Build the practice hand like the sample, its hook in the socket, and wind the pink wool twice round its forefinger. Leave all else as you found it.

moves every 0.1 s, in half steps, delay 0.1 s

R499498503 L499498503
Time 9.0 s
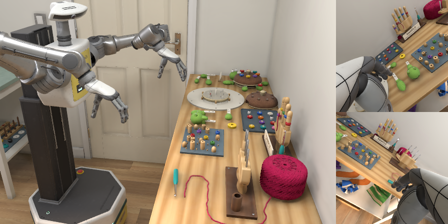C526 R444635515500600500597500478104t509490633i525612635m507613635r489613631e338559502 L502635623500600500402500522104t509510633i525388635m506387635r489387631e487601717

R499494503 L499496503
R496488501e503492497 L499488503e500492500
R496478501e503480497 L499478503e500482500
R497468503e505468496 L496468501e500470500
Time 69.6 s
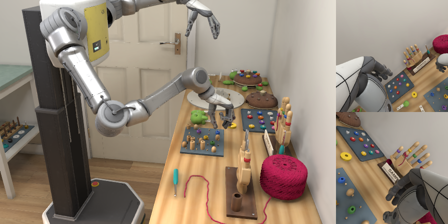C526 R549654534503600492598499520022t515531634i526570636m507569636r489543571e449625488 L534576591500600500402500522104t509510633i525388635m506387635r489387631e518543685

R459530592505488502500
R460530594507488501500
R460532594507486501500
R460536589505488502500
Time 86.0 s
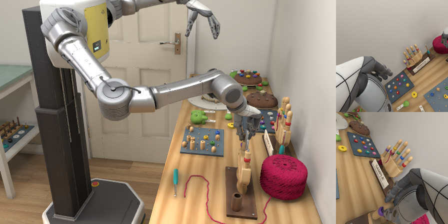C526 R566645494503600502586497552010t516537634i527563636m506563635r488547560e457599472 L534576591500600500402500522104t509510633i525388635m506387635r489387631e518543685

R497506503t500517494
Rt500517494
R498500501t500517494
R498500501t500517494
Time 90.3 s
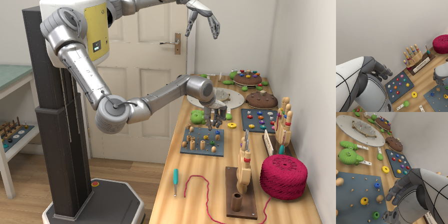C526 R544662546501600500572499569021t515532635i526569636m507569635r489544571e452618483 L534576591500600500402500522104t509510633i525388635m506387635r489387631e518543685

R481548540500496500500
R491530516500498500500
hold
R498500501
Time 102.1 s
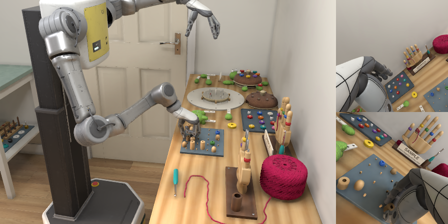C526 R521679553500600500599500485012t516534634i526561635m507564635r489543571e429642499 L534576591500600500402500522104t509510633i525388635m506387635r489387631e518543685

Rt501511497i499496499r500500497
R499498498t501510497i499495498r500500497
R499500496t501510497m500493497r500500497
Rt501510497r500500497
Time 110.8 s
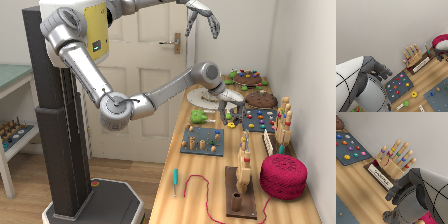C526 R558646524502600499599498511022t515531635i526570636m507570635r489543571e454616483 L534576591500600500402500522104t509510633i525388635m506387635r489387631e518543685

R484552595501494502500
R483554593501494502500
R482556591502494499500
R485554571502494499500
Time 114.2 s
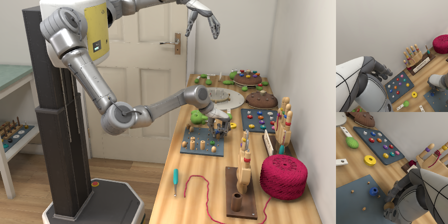C526 R553677554500600500598500519011t516537634i526564636m507565635r489543566e452632503 L534576591500600500402500522104t509510633i525388635m506387635r489387631e518543685

R501418480t501514496r500501497
R504418451500504500500t501515495m500494497r500501497
R509426425500506500500t501516494i498491497m500493497r500501498e510458449
R512434411500506500500t501517494
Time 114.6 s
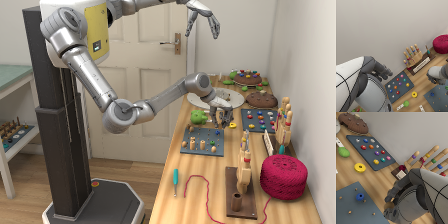C526 R554661548501600500598499517011t516537634i527564636m507565635r489544562e455627497 L534576591500600500402500522104t509510633i525388635m506387635r489387631e518543685

R512440407500506500500t501516495r500501499
R512442407500506500500t501516495r499501499
R512442407500508500500t501516495r499502499
R512444407499508498500t501516495
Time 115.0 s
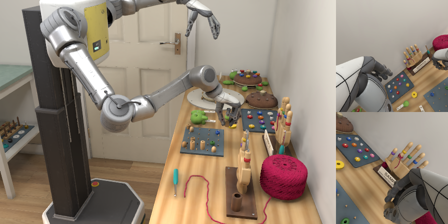C526 R557649528501600500599499513011t516537634i527564636m507565635r489546561e455618486 L534576591500600500402500522104t509510633i525388635m506387635r489387631e518543685

R512444407499506498500t501516495
R512442407499506498500t501516495
R512442407500508500500t501516495
R513444409500508500500t501516495
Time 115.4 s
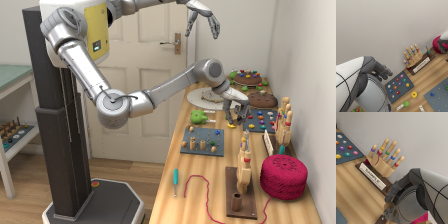C526 R560637509502600500600498508011t516537634i527564636m507565635r488547560e454610477 L534576591500600500402500522104t509510633i525388635m506387635r489387631e518543685

R512444411499506498500t501516495
R511446414499506498500t501516495
R508462428499506498500t501516495
R505490453t501516495
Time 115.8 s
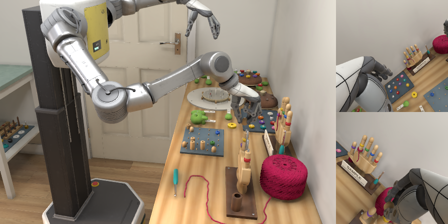C526 R563626490503600500600497503011t516537634i527564636m507565635r488547560e453601471 L534576591500600500402500522104t509510633i525388635m506387635r489387631e518543685

R502508478t501516494
R500508494t501516494
Rt501516495
Rt501516495
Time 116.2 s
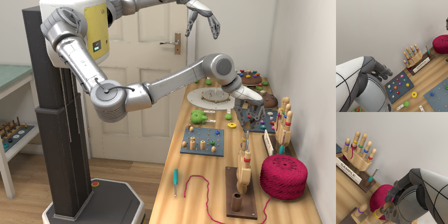C526 R564627485503600500600497502011t516538634i527564636m507565635r488547560e453600469 L534576591500600500402500522104t509510633i525388635m506387635r489387631e518543685

Rt501516495
Rt501516495
Rt501516495
R498498505t501516495
Rt501516495
Rt501516495
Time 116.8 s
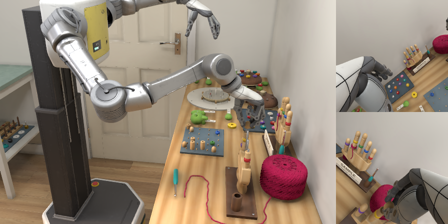C526 R564627485503600500600497502011t516537634i527564636m507565635r488547560e453600469 L534576591500600500402500522104t509510633i525388635m506387635r489387631e518543685

Rt501516495
Rt502516494
Rt502516494
R496500501t502516495
R496504501t501516495i497490497
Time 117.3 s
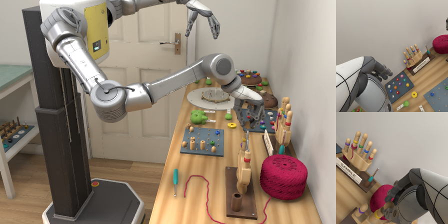C526 R564627485503600500600497502011t516538634i527564636m507565635r488547560e453600469 L534576591500600500402500522104t509510633i525388635m506387635r489387631e518543685

R496506501t501516495
R498506501t502516495
R498504501t502516494
R498504501t502516494
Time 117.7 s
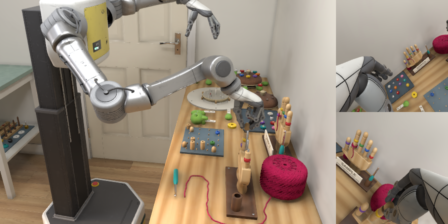C526 R564629485503600500600497502011t516537634i526564636m507565635r488547560e453601470 L534576591500600500402500522104t509510633i525388635m506387635r489387631e518543685

Rt502516494
R496500501t501516495
Rt501516495
Rt501516495
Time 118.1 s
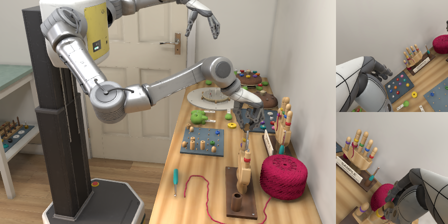C526 R564629485503600500600497502011t516537634i526564636m507565635r488547560e452601470 L534576591500600500402500522104t509510633i525388635m506387635r489387631e518543685

R498500501t501516495
Rt501516495
Rt502519494i498488496m499492497
R498506501t503526490i497485494m499489495
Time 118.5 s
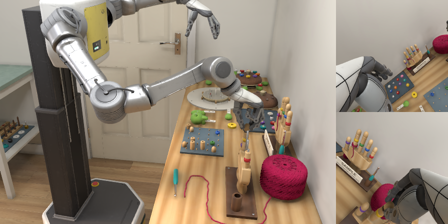C526 R564629485503600500600497502011t516537634i526564636m507565635r488547560e452601470 L534576591500600500402500522104t509510633i525388635m506387635r489387631e518543685

R496512501t503527489
R496516501t503527489i497484494m499488495
R498518501t502527489
R498522501t502526489
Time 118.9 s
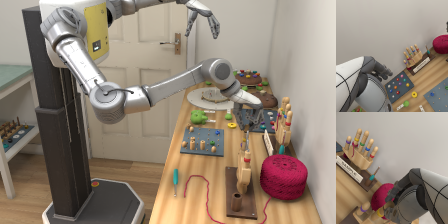C526 R564631485503600500600497502009t517538634i526564636m506564634r488547560e452602470 L533576591500600500402500522104t509510633i525388635m506387635r489387631e518543685

R498522501t502526489
Rt502526489m501490496
Rt502526490
Rt503526489m500489495
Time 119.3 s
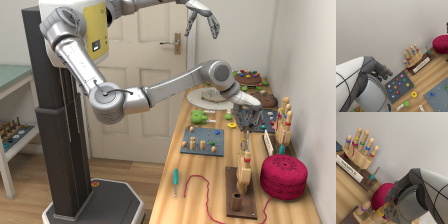C526 R564632485504600500600496502009t517539634i526564636m506563634r488547560e452603470 L533576591500600500402500522104t509510633i525388635m506387635r489387631e518543684

Rt503527489
R498518501t502521493i497488496m500492497
R498510501t501507498i499496499m501497499
R498502501t500499500i500501500m501500500
Rm500501500
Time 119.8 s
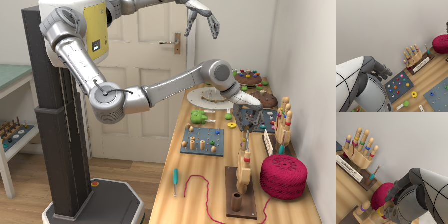C526 R564632485503600500600497502010t516538634i527564636m506564634r488547560e452602470 L533576591500600500402500522104t509510633i525388635m506387635r489387631e518543684

R496500501i500501500m500501500
Rt500500499i500501500m500501500
Rt500498500i500503500m500503500
Rt499496500i500504500m500505500
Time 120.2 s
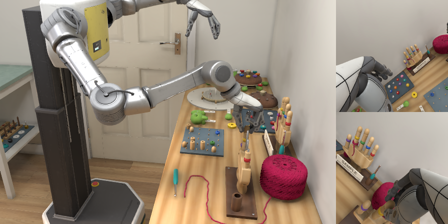C526 R564632485503600500600497502014t516536634i527567636m507566635r488547560e452603470 L534576591500600500402500522104t509510633i525388635m506387635r489387631e518543685

Rt500497500
hold
Ri499501499m500500501r500498505
R498496501t500499500i499500499r500499505
